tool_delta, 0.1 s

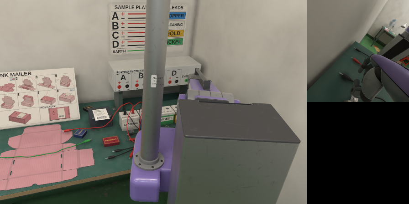R 343 772 1308, 12 99 10, 34 5 -94, 5, tips 17 30 104, 18 65 105, 6 36 87, -8 31 78, -18 32 70. Base. Camera 819, 3 47 88, 100 -5 0

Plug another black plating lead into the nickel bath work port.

R501501516498503498501t500500500i500500500m500500500r500500499l501500500 B500500500
